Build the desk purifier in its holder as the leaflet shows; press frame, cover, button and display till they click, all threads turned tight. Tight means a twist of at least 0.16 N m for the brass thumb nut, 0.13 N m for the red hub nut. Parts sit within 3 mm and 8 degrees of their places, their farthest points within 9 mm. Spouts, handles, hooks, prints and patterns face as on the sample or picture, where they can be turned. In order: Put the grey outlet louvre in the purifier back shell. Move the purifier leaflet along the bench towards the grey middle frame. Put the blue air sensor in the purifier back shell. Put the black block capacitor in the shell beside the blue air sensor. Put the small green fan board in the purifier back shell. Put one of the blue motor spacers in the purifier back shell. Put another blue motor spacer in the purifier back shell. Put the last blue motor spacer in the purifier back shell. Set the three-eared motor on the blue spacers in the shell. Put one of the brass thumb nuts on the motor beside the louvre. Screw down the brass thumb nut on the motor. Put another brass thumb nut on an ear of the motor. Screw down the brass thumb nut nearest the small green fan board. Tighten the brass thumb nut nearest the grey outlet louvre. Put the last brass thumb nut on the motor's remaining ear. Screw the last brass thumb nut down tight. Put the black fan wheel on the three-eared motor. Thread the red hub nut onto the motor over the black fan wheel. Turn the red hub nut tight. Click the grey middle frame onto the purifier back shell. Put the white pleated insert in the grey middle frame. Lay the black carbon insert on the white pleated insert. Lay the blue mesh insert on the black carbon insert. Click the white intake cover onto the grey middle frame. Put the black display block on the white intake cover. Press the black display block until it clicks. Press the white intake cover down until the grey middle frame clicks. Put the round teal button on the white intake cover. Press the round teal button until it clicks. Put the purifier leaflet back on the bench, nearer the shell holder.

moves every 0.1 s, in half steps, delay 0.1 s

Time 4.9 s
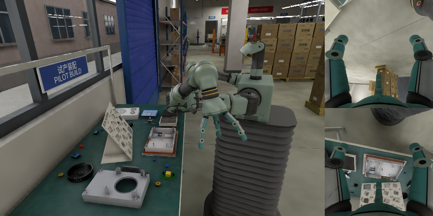C521 R547618565500600500457500410142t500418647i571541647m429541647e571575629 L550591411523592468517528594142t500582647i571459647m429459647e515580478

L523432502449476482500e502582472
L518428509447476481500e506584471
L509426518442478481500e511586464
L499424527438480481500e515586466
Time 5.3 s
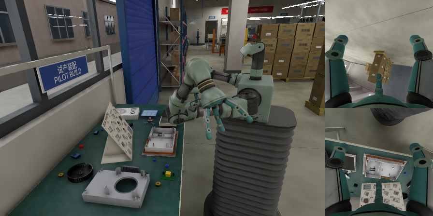C521 R547618565500600500457500410142t500418647i571541647m429541647e571576629 L553582410536579451509550586142t500582647i571459647m429459647e515593473

L491428537435482480500e521590459
L482430546431486480500e525588459
L471436556428490479500e531588454
L460444565424496476500e537584452
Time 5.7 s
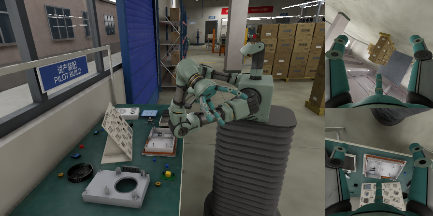C521 R547618565500600500457500410142t500418647i571541647m429541647e571576629 L552568415552548429509579560142t500582647i571459647m429459647e518606466

L449456575424500474500e543582446
L439470582421506473500
L432484585421510469500
L428500587421514464500
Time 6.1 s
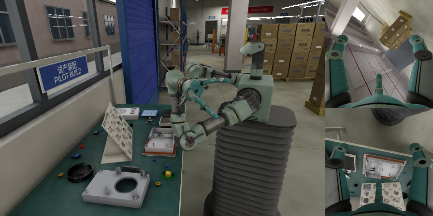C521 R547618565500600500457500410142t500418647i571541647m429541647e571576629 L543560427555506417522595521142t500582647i571459647m429459647e525620458

L424514587422516457500e569558425
L421526582422516448500
L419536576423510439500
L417544568423502430500
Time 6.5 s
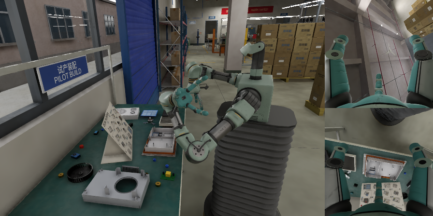C521 R547618565500600500457500410142t500418647i571541647m429541647e571576629 L531560440545462419542589482142t500582647i571459647m429459647e536630446

L419548567417488422500e581478395
L432544581405462421500e576448393
L479528619392426445500e559426406
L540514649399406493500e530424437
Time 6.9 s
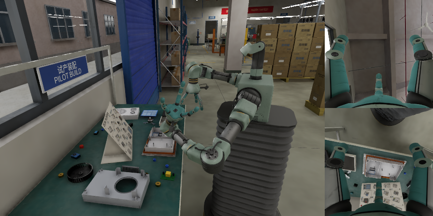C521 R547618565500600500457500410142t500418647i571541647m429541647e571576629 L516567454519411458578540451142t500582647i571459647m429459647e549628428

L596508660420406540500e502442472
L626516648447416576500e484466499
L634530633469428594500e477482511
L629550618486438606500e471490518
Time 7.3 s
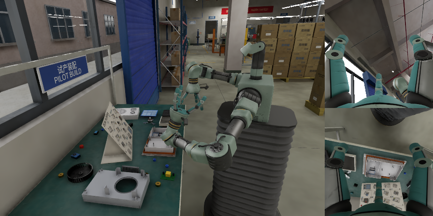C521 R547618565500600500457500410142t500418647i571541647m429541647e571576629 L530570480542411514590539479142t500582647i571459647m429459647e553617420

L616566604496444613500e468490522
L600584594505450617500e468488522
L579596587513456620500e468486522
L557604579519464624500e467486524
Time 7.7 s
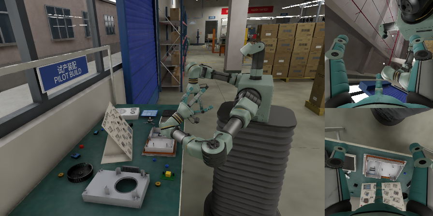C521 R547618565500600500457500410142t500418647i571541647m429541647e571576629 L549582498578449536554584502142t500582647i571459647m429459647e549615422

L534608572522472625500e468480522
L511610561522480625500e468474522
L491606551521490623500e469466519
L478596537516502618500e469462519
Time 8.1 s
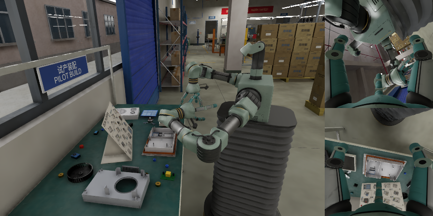C521 R547618565500600500457500410142t500418647i571541647m429541647e571576629 L554602510588504547487598517142t500582647i571459647m429459647e544611425

L473582522508510607500e474456515
L473564508502516592500e475452516
L474548497496518575500e482452509
L479536488491520564500e486450504
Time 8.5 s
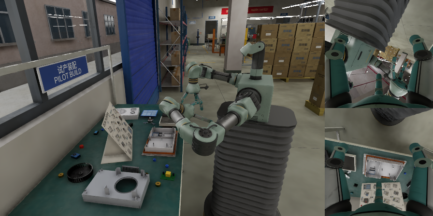C521 R547618565500600500457500410142t500418647i571541647m429541647e571576629 L549617513575550544436573525142t500582647i571459647m429459647e540605428

L480528481486518555500e490454502
L482522475486518549500e491452504
L481518474484516545500e496456500
L480514472485516543500e497458499
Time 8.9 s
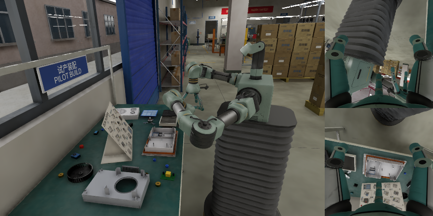C521 R547618565500600500457500410142t500418647i571541647m429541647e571576629 L545623510559574533419552528142t500582647i571459647m429459647e538597428

Re500498500 L478510473486516540500e499458498
L476508472485514538500e502460499
L476506472487514537500e505464496
L476502472488512535500e506466495
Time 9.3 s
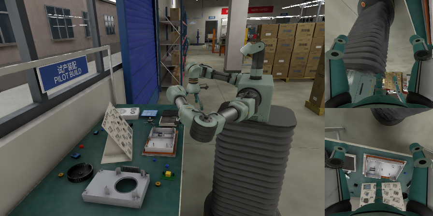C521 R547618565500600500457500410142t500418647i571541647m429541647e571575629 L540626505543588521412535532142t500582647i571459647m429459647e538590428

L476500472487512533500e506468495
L476496474488510530500e507472492
L476496474489510527500e505476497
L479494475490508527500e507480497
